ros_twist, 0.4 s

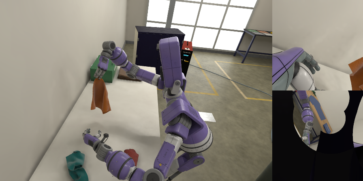R 568 -124 422, 41 12 -91, -20 98 4, 0, tips 16 37 125, 21 52 126, 2 48 125, -12 46 122. L 550 118 165, 0 -94 -34, -100 0 0, 50, tips 15 -14 124, 21 -79 125, 4 -80 125, -13 -80 122. Base. Camera 318 872 991, -1 -84 -54, -99 -5 9

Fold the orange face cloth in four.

right_twist: {linear: {x: -0.029, y: -0.005, z: 0.000}, angular: {x: 0.01, y: -0.01, z: 0.42}}
right_gripper: {position: 0.000}
right_thumb: {thumb_x: -0.001, thumb_y: 0.002, thumb_z: 0.001}
right_index: {index_x: -0.002, index_y: -0.001, index_z: -0.004}
right_middle: {middle_x: 0.001, middle_y: -0.003, middle_z: 0.000}
right_ring: {ring_x: 0.000, ring_y: 0.000, ring_z: 0.000}
left_twist: {linear: {x: -0.028, y: -0.005, z: 0.009}, angular: {x: 0.00, y: 0.00, z: 0.00}}
left_gripper: {position: 0.050}
left_thumb: {thumb_x: 0.000, thumb_y: 0.000, thumb_z: 0.000}
left_index: {index_x: 0.000, index_y: 0.000, index_z: 0.000}
left_middle: {middle_x: 0.000, middle_y: 0.000, middle_z: 0.000}
left_ring: {ring_x: 0.000, ring_y: 0.000, ring_z: 0.000}
cmd_vel: {linear: {x: 0.000, y: 0.000}, angular: {z: 0.000}}
